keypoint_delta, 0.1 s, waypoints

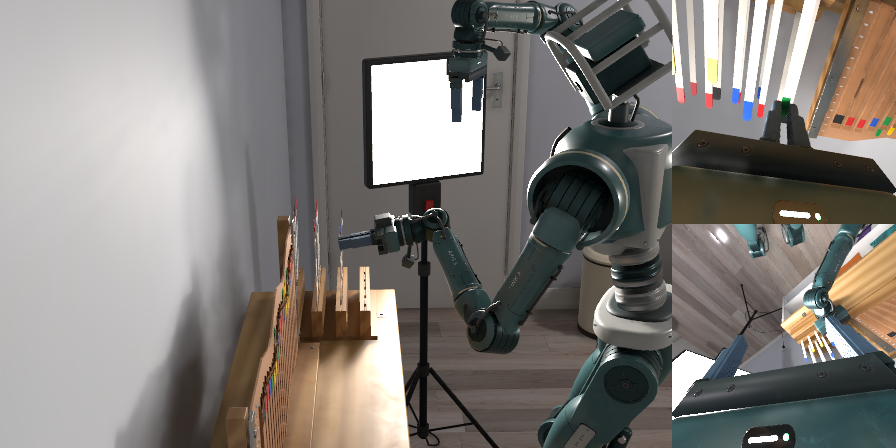R 275 423 1833, 0 100 0, -49 0 -87, 110. L -2 699 1765, -98 18 1, -1 0 -100, 10. Base. Camera 849, -1 35 94, 100 3 0

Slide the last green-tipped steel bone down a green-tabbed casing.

R500500500 L500468500500500510500500490 B500500500
